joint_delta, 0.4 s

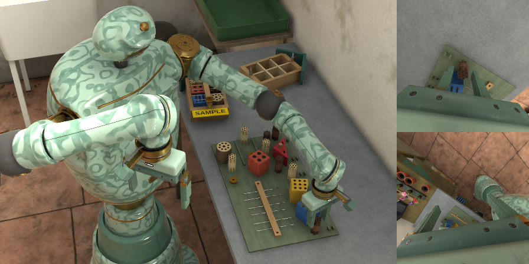R joints 148 41 -113 86 -103 135 -113, 441 -261 456, -1 0 -100, -96 -26 1, 110. L joints 76 17 -66 52 100 -111 48, 614 185 68, 0 1 -100, -33 -95 -1, 41. Torso joints 347. Base. Camera 968 -748 1262, -48 57 -67, 77 64 -2

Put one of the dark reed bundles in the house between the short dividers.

L500500500499499501499479 B500500500
